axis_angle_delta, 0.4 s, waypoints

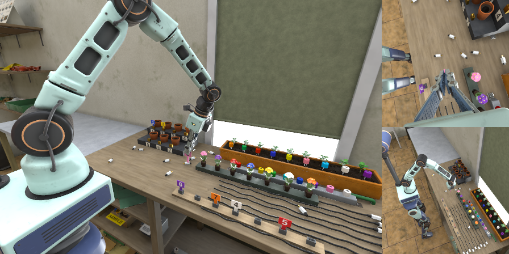R 461 -134 149, 1 34 -94, 100 1 1, 2. Base. Camera -149 -494 516, 82 46 -35, 49 -87 -1

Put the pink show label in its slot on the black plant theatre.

position: 10.9 10.6 2.0; rotation: 0.23 -0.97 0.04 1.4; gripper: 0.0
base: 0.0 0.0 0.0
